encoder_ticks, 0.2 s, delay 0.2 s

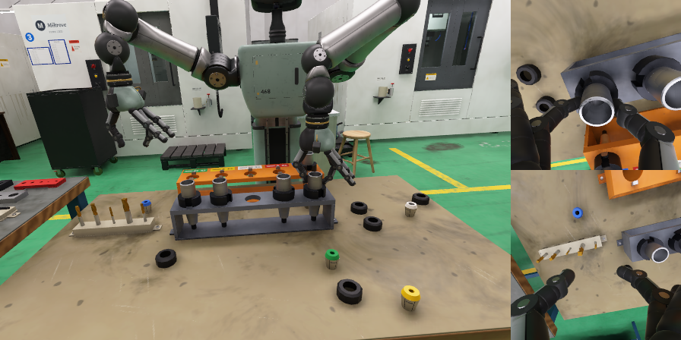R joints 150 58 -146 103 -82 27 39, 478 -439 267, 1 1 -100, 12 99 1, 54, tips 0 -37 144, 23 102 129, 0 35 146, -23 101 131. L joints 119 14 -124 103 -58 21 -110, 508 59 144, 0 0 -100, -29 -96 0, 32, tips 0 26 145, 23 -96 135, 0 -24 146, -23 -96 135. Torso joints 673. Base. Camera 1208 -100 450, -93 -1 -36, 1 100 -5
3752,2704,388,3216,1112,2352,2490,54,0,-37,144,23,102,129,0,35,146,-23,101,131,3399,2202,636,3219,1389,2291,798,32,0,26,145,23,-96,135,0,-24,146,-23,-96,135,673,0,0,2048

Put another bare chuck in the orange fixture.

3754,2705,387,3217,1112,2352,2490,54,0,-37,144,23,102,129,0,36,146,-23,103,129,3408,2204,641,3222,1384,2300,799,17,0,2,135,23,-90,140,0,11,129,-23,-90,140,673,0,0,2048
